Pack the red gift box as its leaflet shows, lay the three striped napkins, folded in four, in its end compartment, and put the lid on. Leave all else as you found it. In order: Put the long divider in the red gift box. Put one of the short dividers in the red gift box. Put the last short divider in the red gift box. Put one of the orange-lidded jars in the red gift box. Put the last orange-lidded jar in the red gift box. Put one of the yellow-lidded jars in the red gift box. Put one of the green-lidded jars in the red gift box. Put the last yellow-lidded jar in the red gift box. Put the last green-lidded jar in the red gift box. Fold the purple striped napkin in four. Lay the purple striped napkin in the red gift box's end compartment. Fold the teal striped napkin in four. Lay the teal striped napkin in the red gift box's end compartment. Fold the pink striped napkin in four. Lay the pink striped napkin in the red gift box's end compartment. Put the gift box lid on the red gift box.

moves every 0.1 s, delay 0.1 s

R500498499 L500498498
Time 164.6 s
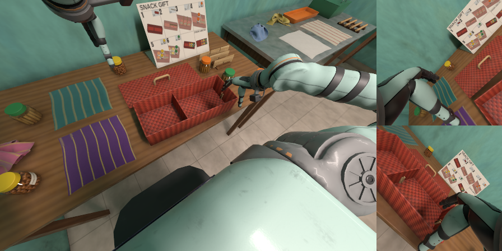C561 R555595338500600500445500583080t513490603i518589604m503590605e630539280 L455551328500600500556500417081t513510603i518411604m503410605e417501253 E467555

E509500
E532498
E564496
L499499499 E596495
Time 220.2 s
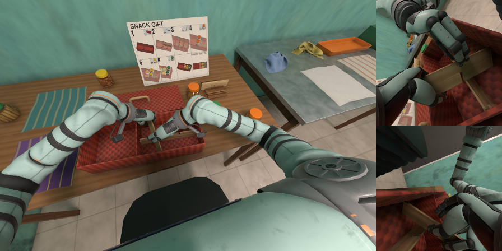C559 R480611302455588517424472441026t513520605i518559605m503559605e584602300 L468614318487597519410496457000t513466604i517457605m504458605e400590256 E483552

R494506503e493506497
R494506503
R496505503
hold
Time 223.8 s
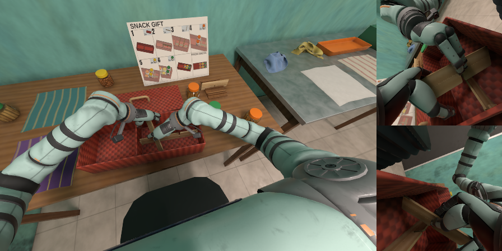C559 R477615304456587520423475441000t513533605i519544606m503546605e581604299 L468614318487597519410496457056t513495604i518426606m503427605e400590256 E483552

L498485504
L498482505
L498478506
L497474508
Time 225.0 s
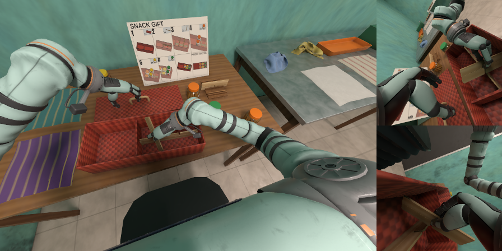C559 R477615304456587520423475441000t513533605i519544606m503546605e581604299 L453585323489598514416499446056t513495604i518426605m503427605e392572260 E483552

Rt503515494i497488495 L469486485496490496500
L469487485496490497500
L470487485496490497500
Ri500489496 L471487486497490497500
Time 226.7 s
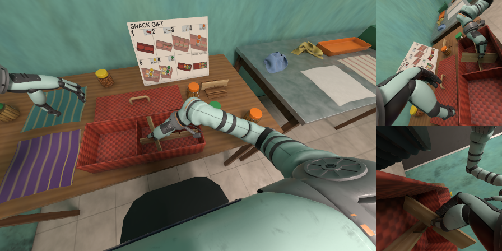C559 R477615304456587520423475441000t513533604i517545606m504546605e581604299 L423573308500600500439500421056t513495604i518426606m503427605e375558232 E483552

hold
hold
L501499499
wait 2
R500496500
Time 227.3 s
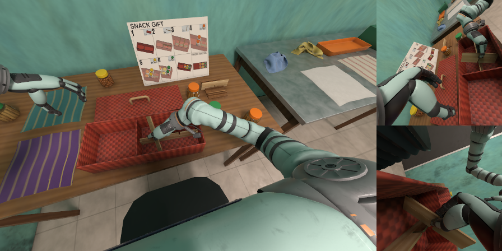C559 R477615304456587520423475441000t513533605i517545606m504546605e581604299 L423573308500600500439500421056t513495604i518426605m503427605e375558232 E483552

R500494501
R501493501
R501492501
R500491501
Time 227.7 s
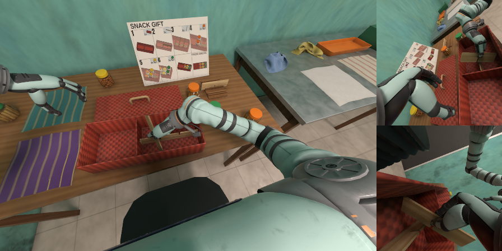C559 R477613305456587520423475441000t513533605i517544606m504546605e581603300 L423573308500600500439500421056t513495604i518426605m503427605e375558232 E483552

R500492501
R501493501
R501493500
R501495500
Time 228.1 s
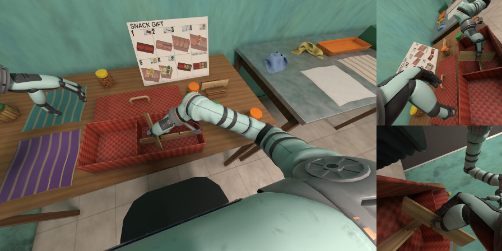C559 R477610306456587520423475441000t513533605i517544606m504546605e581601302 L423573308500600500439500421056t513495604i518426605m503427605e375558232 E483552

hold
hold
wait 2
R500496499499501499500
R500493500497502498500
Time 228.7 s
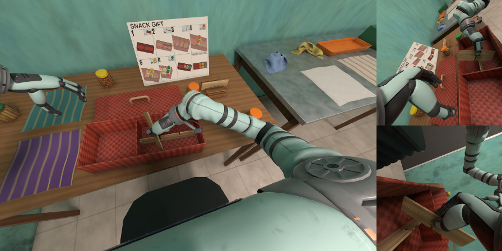C559 R477609306456587520423475441000t513533605i517544606m504546605e580600302 L423573308500600500439500421056t513495604i518426606m503427605e375558232 E483552

R501491501496502498500
R501489501496502497500
R501487501495503496500
R500486502493504495500
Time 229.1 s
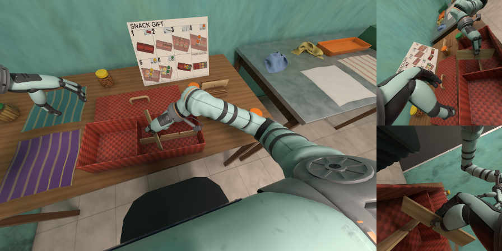C559 R477606306460590517420475445000t512533605i517544606m504546605e579597306 L423573308500600500439500421056t513495604i518426605m503427605e375558232 E483552

R500486501493504495500
R501486501494503495500
R501488502493503495500e494489509
R501491502493504495500
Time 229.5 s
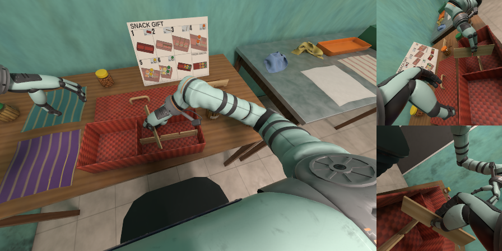C559 R477601307468594509415476452000t512533605i517544606m504546605e577591312 L423573308500600500439500421056t513495604i518426605m503427605e375558232 E483552

R501494501494504495500
R501496500494503495500
R501497500493503495500
R501498501493504495500
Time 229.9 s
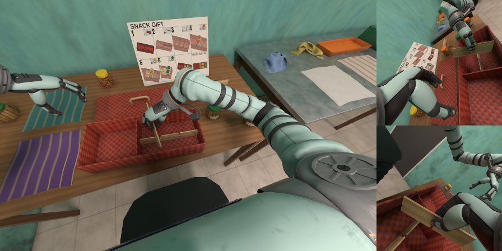C559 R477599308476597501411479459000t512533605i517544606m504546605e575587315 L423574308500600500439500421056t513495604i518426605m503427605e375558232 E483552

R501499501494504495500
R501498500494504495500
R501498500493504495500
R501498501493503496500
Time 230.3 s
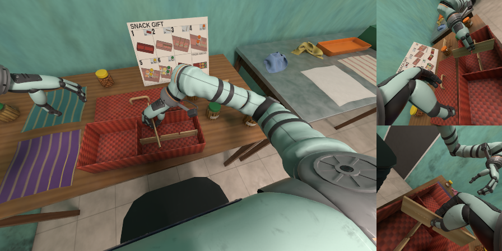C559 R478598308484598492407482467000t512533605i517544606m504546605e574583317 L423574308500600500439500421056t513495604i518426605m503427605e375558232 E483552

R501498501494503496500
R502498501494504495500
R502498501493504495500
R501499501493504495500
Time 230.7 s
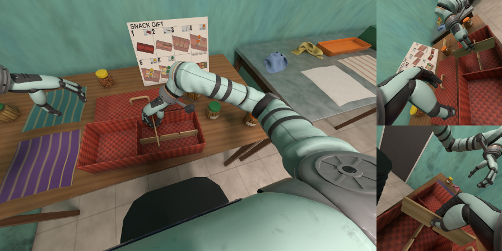C559 R478598308491598483404486474000t512533605i517544606m504546605e573580319 L423574308500600500439500421056t513495604i518426605m503427605e375558232 E483552

R501500500494503495500t502515494i500489495m499498499
R501501500494503495500
R501503500495503496500
R501504499496503497500
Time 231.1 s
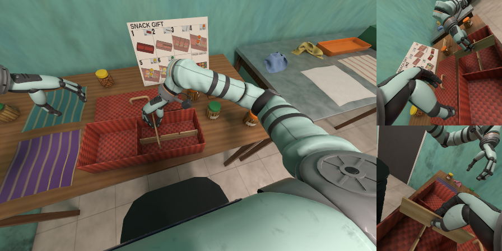C559 R478599309498596473402492480000t512533604i518544606m503547605e572578320 L423574308500600500439500421056t513495604i518426606m503427605e375558232 E483552

R501504499496502497500
R501502499498501498500
R501500499
hold
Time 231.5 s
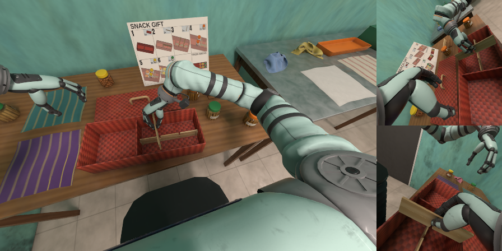C559 R478601308501595468402495483000t512534604i518544606m503547605e571578320 L423574308500600500439500421056t513495604i518426606m503427605e375558232 E483552

hold
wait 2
R502499500499500500500
hold
hold
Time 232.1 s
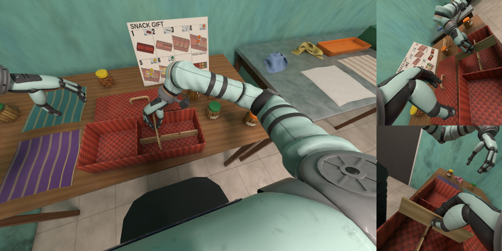C559 R479601308501594467401495484000t512534604i518544606m503547605e571578320 L423574308500600500439500421056t513495604i518426606m503427605e375558232 E483552

hold
R501499499501499500500
R501499499502498501500
R502499499502497501500t504514495m501496499
R502499498502496501500
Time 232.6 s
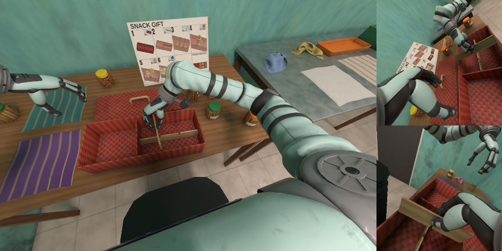C559 R479601309501595469402495481000t512534604i518544606m503547605e571578320 L423574308500600500439500421056t513495604i518426605m503427605e375558232 E483552

R501501498502496502500
R501503499502497502500
R501506499
R501509499
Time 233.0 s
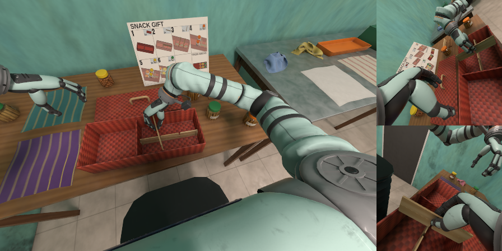C559 R479603308501596471403493476000t513533604i518544606m504547606e571579319 L423574308500600500439500421056t513495604i518426606m503427605e375558232 E483552

R501508499500502500500i499489496m500495498
R502506498500504500500
R502506498501504500500
R501506498500505500500e501509495
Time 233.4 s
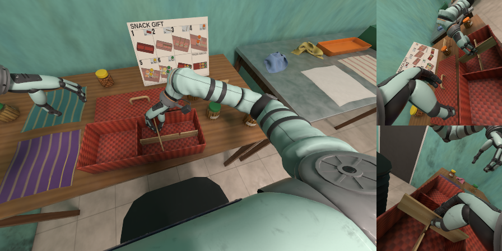C559 R479607308500596471402494480000t513533605i520544606m503547606e572582318 L423574308500600500439500421056t513495604i518426606m503427605e375558232 E483552

R501506498500505500500
R501507498500504500500
R501509499500504500500
R501510499500505500500
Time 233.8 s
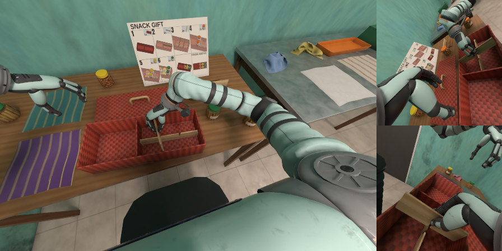C559 R479609309497596471401493487000t513533605i520543606m503547606e573584317 L423574308500600500439500421056t513495604i518426606m503427605e375558232 E483552

R501509499500505499500
R501508499500503499500
R501506499500502500500i497491496m500494496
hold
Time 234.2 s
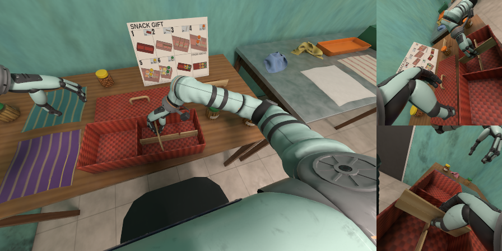C559 R479611309496596471401494492000t512534604i520543606m503547606e574586316 L423574308500600500439500421056t513495604i518426605m503427605e375558232 E483552

hold
Rt506514494
R501501499
R501500499500499500500
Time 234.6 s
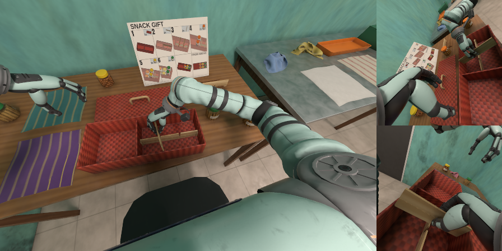C559 R479611309496596471400493493000t511534604i518543606m503547605e574586315 L423574308500600500439500421056t513495604i518426606m503427605e375558232 E483552

R501498499501498500500
R501497499501497500500
R501498499500496500500
R501498499500495500500t507513496i499492497m501494498
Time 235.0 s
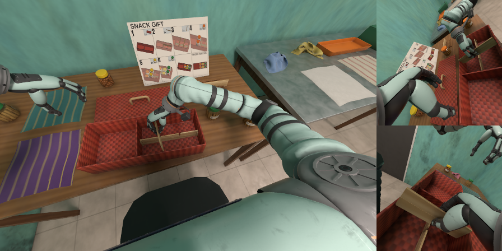C559 R479611308497596472401494489000t511534604i518543606m503547605e574586315 L423574308500600500439500421056t513495604i518426605m503427605e375558232 E483552

R501498499500495500500t507510497i499493497m501495498
R501498499500495500500
R501498499500495500500
R501498499500495500500
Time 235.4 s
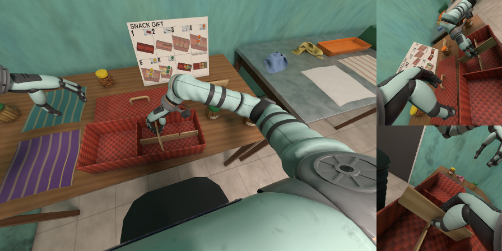C559 R479611308499596472402494481000t512533604i518544606m504547605e573585316 L423574308500600500439500421056t513495604i518426605m503427605e375558232 E483552

R501498499500495500500
R501498499500495500500
R501498499500495500500
R501499499500495500500
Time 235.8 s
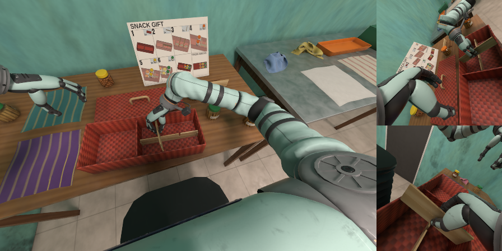C559 R479611308502596471404494473000t513533604i518544606m504546605e571584317 L423574308500600500439500421056t513495604i518426606m503427605e375558232 E483552

R501499499500497500500
hold
R501498499500499500500
hold
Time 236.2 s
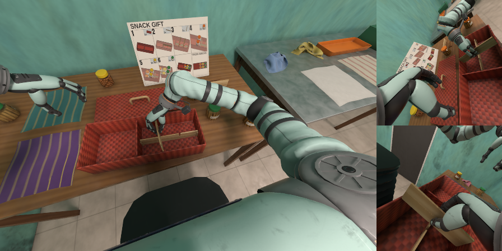C559 R479611308503596471405494469000t514533604i518544606m504545605e570584317 L423574308500600500439500421056t513495604i518426606m503427605e375558232 E483552

hold
Rt502504499i500503501m500496498
Rt502506498m500495497
Rt502508497m500493496
